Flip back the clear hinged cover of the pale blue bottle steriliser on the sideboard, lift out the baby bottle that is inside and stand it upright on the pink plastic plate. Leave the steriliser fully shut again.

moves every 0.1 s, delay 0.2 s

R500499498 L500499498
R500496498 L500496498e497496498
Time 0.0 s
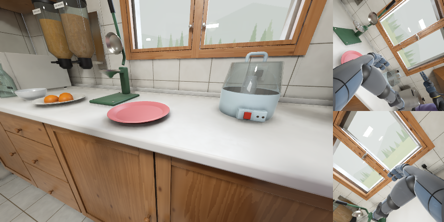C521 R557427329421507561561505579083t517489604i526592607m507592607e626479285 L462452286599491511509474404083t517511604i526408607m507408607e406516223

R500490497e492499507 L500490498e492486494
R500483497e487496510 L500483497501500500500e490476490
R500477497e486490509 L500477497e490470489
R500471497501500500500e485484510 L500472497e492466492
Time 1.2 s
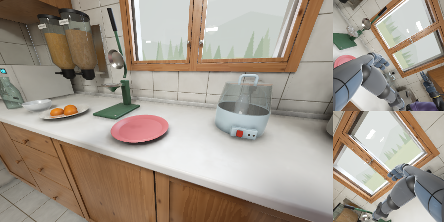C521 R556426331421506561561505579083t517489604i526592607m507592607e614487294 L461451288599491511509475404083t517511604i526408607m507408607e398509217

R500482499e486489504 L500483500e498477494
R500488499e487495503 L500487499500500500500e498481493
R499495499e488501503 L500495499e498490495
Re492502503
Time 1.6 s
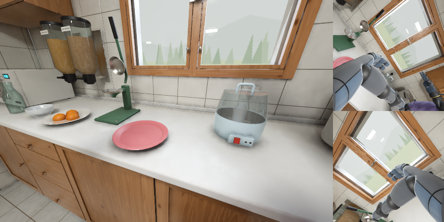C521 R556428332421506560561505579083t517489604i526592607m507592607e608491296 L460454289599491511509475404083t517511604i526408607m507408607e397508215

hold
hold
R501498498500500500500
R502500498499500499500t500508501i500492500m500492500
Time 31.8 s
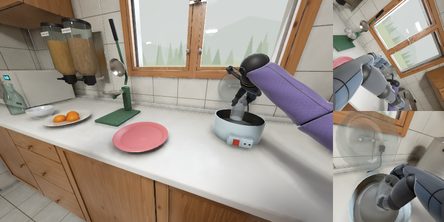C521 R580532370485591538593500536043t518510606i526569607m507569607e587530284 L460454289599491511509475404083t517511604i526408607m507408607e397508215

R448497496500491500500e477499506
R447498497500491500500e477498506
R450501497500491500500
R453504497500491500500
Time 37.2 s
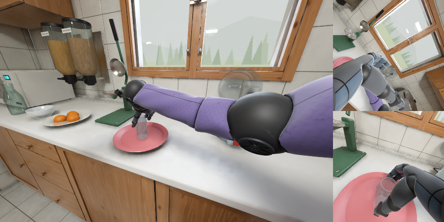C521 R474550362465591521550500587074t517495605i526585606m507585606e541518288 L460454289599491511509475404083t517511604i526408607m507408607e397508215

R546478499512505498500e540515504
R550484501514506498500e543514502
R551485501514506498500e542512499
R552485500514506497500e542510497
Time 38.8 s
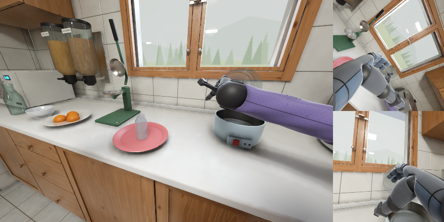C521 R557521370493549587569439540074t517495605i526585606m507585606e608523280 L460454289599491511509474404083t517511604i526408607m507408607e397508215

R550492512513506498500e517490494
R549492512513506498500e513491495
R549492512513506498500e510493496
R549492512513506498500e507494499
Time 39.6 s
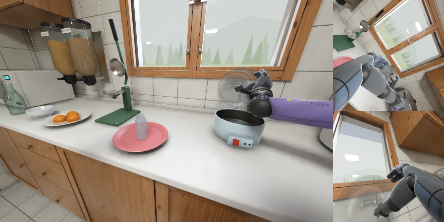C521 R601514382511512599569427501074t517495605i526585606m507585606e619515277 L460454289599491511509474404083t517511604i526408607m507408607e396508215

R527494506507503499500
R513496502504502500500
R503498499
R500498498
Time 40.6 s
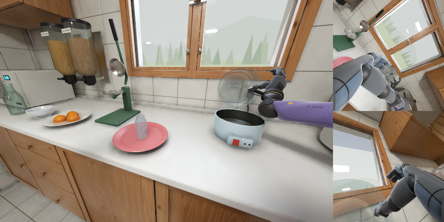C521 R616511387517498599567427487074t517495605i526585606m507585606e617515279 L460454289599491511509474404083t517511604i526408607m507408607e396508215

hold
hold
hold
R502497509t500512500i500489500m500489500
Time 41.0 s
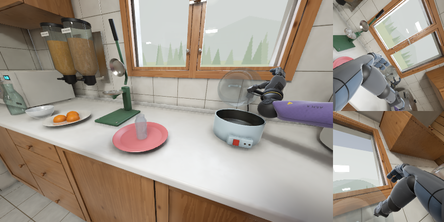C521 R615511387517498599567427487074t517495605i526585606m507585606e617515279 L460454289599491511509474404083t517511604i526408607m507408607e396508215

R504497519t500514500i500488500m500488500
R503498522t500513500i500488500m500488500
R503498519t500503500i500496500m500497500
R503497516t500510500i500493500m500496500
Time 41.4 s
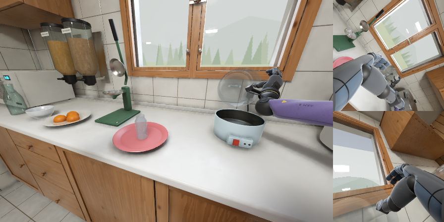C521 R616511394517498599567426487051t517507605i526574607m507574607e611515284 L460454289599491511509474404083t517511604i526408607m507408607e396508215

R503497513t500505500i500495500m500495500e477500514
R501498507i500495500m500495500e483502508
R500500501t500509499i500492499m500496500
Rt501522495i500484496m500491498
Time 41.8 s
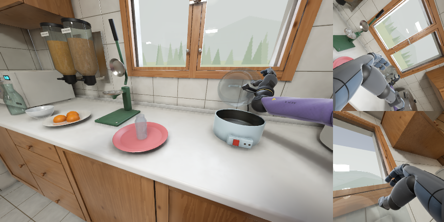C521 R617511400517498599567426488039t517513606i526568607m507568607e603515288 L460454289599491511509475404083t517511604i526408607m507408607e397508215

Rt500499500i500499500m500499500
Rt500492501i500503501m500503501
hold
hold
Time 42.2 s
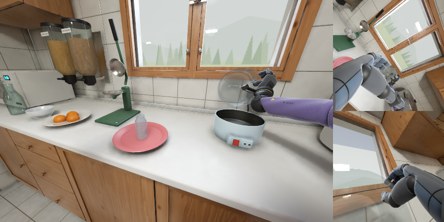C521 R618511400517498599567427487029t517520605i526564606m507564606e603515289 L460454289599491511509474404083t517511604i526408607m507408607e396508215

Rt500505500i500495500m500495500
hold
Ri500494500m500494500
Rt500504500i500494500m500494500
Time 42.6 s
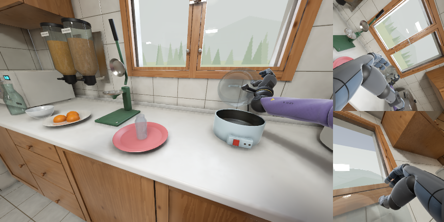C521 R618511400517498599567426487029t517518605i526562607m507562607e603515289 L460454289599491511509474404083t517511604i526408607m507408607e396508215

Rt500503500i500494500m500494500
Rt500503500i500494500m500494500
Rt500504500i500494500m500494500
Ri500494500m500494500
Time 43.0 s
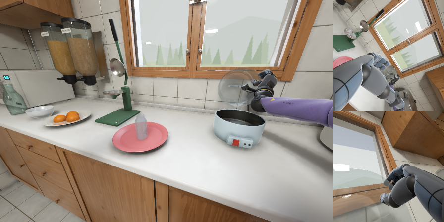C521 R618511400517498599567426487018t517522605i526555607m507555607e603515289 L460454289599491511509474404083t517511604i526408607m507408607e396508215

Rt500504500i500494500m500494500
Rt500504500i500494500m500494500
Rt499504500i500499500m500494500
Rt499505500
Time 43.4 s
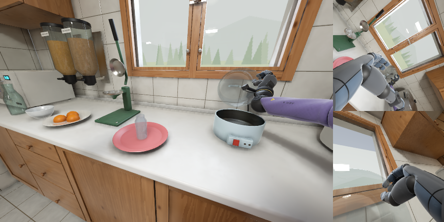C521 R618511400517498599567427487007t517526606i526549607m507549607e603515289 L460454289599491511509474404083t517511604i526408607m507408607e396508215

Rt500504499i500495498m500497499
Rt501510496i500491495m500494497
Rt502516494i500487493m500492496
Ri500487493
R497498494500501499500t501516495m500492497
R492497483502504496500i500487494
R488497472504506493500
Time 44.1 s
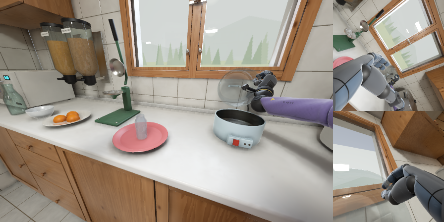C521 R618511400517498599567427487002t518529605i526547607m507547607e603515288 L460454289599491511509474404083t517511604i526408607m507408607e396508215

R484500463505508491500
R482505459504510492500
R481510458502510495500
R482515460501509498500t498515494
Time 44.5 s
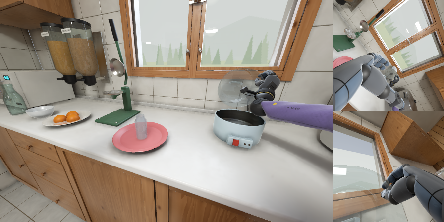C521 R614511388526491596558422476002t520529606i526547607m507547607e609521281 L460454289599491511509475404083t517511604i526408607m507408607e396508215

R482520461499508500500
R483524464497506503500
R485528467496503507500
R487530472496500509500t496514494
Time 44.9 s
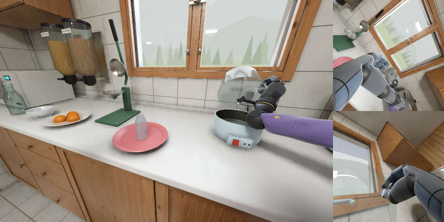C521 R607517371539490592554422469001t521530605i526547607m507547607e611528273 L460454289599491511509475404083t517511604i526408607m507408607e396508215

R490528478498499508500
R493523486499500506500
R495513494500500503500
R498505499
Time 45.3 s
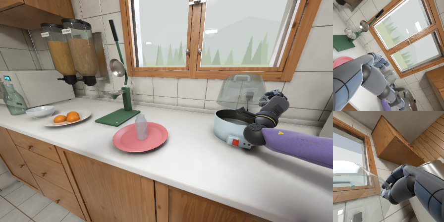C521 R603529360540497591563429470001t520530605i526547607m507547607e610533267 L460454290599491511509475404083t517511604i526408607m507408607e396508215

hold
hold
R498502500t497510497i500492496m500495498
R497502499t499502499i500498499m500499499
R497502498498499500500t500498500i500502500m500502500
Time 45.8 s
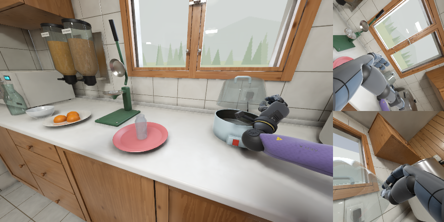C521 R603531359541497591564430469001t520530605i526547607m507547607e610534266 L460454290599491511509475404083t517511604i526408607m507408607e396508215

R497502498t500496500i500503500m500503500
Rt500493500i500508499m500507499e502498502
R497501496t498483500i500520498m500517499
R494503487t498488500i500520497
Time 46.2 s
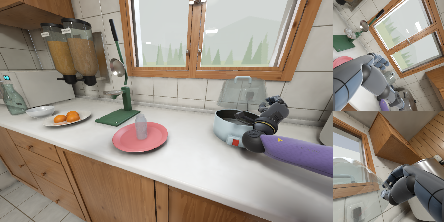C521 R602532358540498591565430470009t520527605i526551608m507551608e610534266 L460454290599491511509474404083t517511604i526408607m507408607e396508215

R489506477i500513499
R486499470497499499500t498497500i500503500m500502500
R487488470494497498500i500499500e513502478
R493476480491495497500e520493482
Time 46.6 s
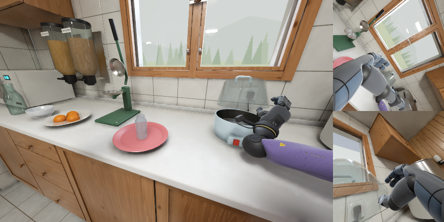C521 R599534352540499592565429471038t518514605i526569606m507569606e613535261 L460454289599491511509475404083t517511604i526408607m507408607e397508215

R499468491487493496500i500499500
R501467496485492495500
R500470495485491494500
R499470494485491495500
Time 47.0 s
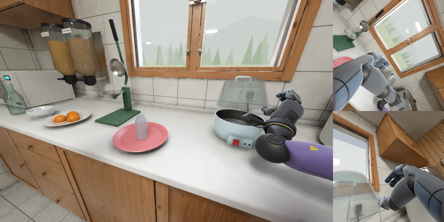C521 R596524345532513594563423489039t517513605i526567606m507567606e624528256 L460454289599491511509475404083t517511604i526408607m507408607e397508215

R499470495485492495500
R499473500484492495500e524457505
R499476505484492495500e520455508
R499477510485491495500
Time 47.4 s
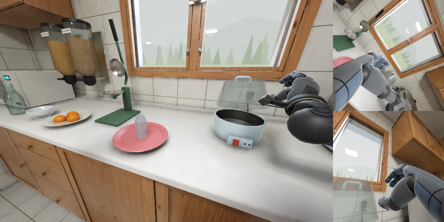C521 R596512344522532592556419516038t517513605i526567606m507567606e636511256 L460454289599491511509475404083t517511604i526408607m507408607e396508215

R499479513485491495500
R498479514484492495500
R498479515484492495500
R499479515485492496500
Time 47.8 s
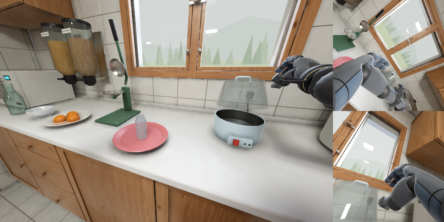C521 R595504349513552584546421542038t517513605i526567606m507567606e641497258 L460454290599491511509474404083t517511604i526408607m507408607e396508215

R499479515485492496500
R498480515485491495500
R498482516485491495500
R497487522484491495500
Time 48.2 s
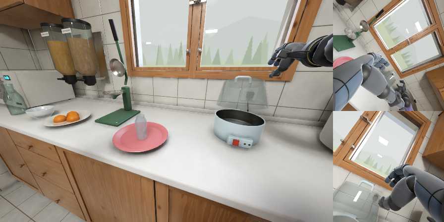C521 R594496356508570571534431564038t517513605i526567606m507567606e641491261 L460454289599491511509474404083t517511604i526408607m507408607e396508215

R495494528485492495500
R493501531486493496500
R493506530488494497500
R495508525491495497500e483467520
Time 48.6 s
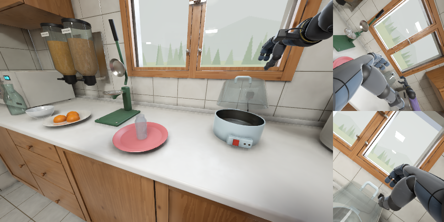C521 R592493367506584554519446582038t517513605i526567606m507567606e637474270 L460454289599491511509474404083t517511604i526408607m507408607e396508215

R496510518494496498500
R497514509497498499500
R499517501
R498518493500500500500
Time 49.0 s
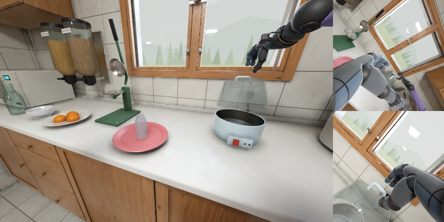C521 R590498377505590544512456589038t517513605i526567606m507567606e632464276 L460454289599491511509474404083t517511604i526408607m507408607e396508215

R495518486
R494517482500499500500
R493517480
R493518480500499500500
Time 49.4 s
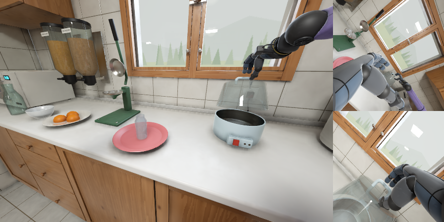C521 R589507373505590543511456589038t517513605i526567606m507567606e633467275 L460454289599491511509474404083t517511604i526408607m507408607e396508215

R494518482500499500500
R495514487
R496511490
R497510492
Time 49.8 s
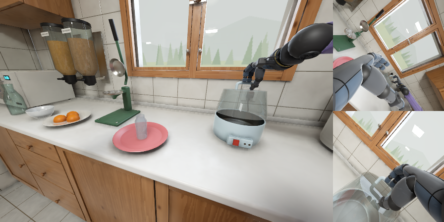C521 R586515366505590543510456589038t517513605i526567606m507567606e635472273 L460454289599491511509474404083t517511604i526408607m507408607e396508215

R498508493500499500500
R499504496
hold
hold
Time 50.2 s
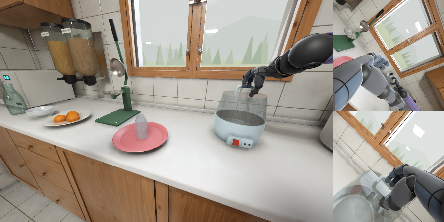C521 R585519364504590544509456589037t516515605i526567606m507567606e636473272 L460454289599491511509474404083t517511604i526408607m507408607e396508215

Rt501498501
R501499498t501491501i500506500m500506500
R500490495t501476500i500518500m500518500
R499479491t502469497i500524500m500522500
R498472482t501472494m500518500
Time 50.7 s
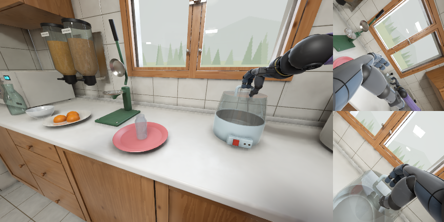C521 R585519363504590543509456590041t517513606i526570606m507570606e636474272 L460454289599491511509474404083t517511604i526408607m507408607e397508215

R498472473t500491498m500510500
R497478464t499501500
R495484459
R495487458e504523484
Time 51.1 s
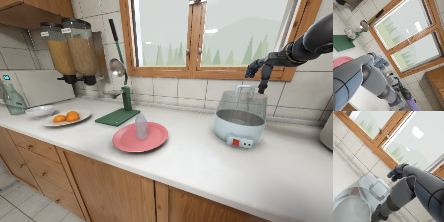C521 R584508355504590544509456589083t518485603i526591607m507591607e640483265 L460454289599491511509475404083t517511604i526408607m507408607e396508215

R495488460e503517486
R497491468e502513489
R498493477
R498496487
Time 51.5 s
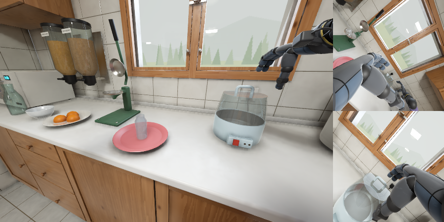C521 R582503338504590544509456589083t517489604i526592607m507592607e642493258 L460454289599491511509475404083t517511604i526408607m507408607e396508215

hold
hold
hold
hold
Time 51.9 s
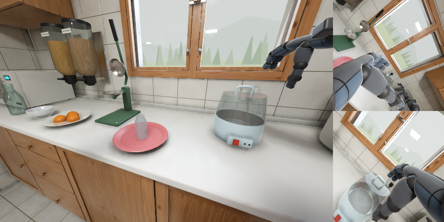C521 R582502334504590544509456589083t517489604i526592607m507592607e642494257 L460454290599491511509474404083t517511604i526408607m507408607e396508215

hold
hold
hold
hold
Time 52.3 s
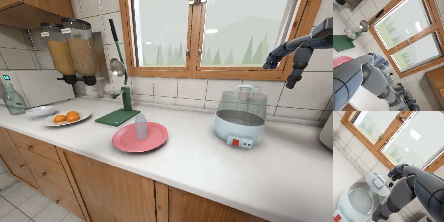C521 R582502334504590544509456589083t517489604i526592607m507592607e642494257 L460454289599491511509474404083t517511604i526408607m507408607e396508215

hold
hold
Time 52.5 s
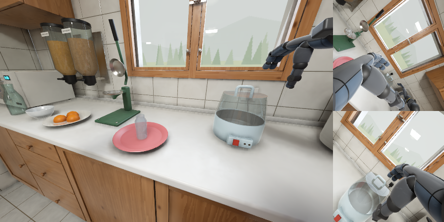C521 R582502334504590543509456589083t517489604i526592607m507592607e642494257 L460454289599491511509474404083t517511604i526408607m507408607e396508215

hold
hold
hold
hold
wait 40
done
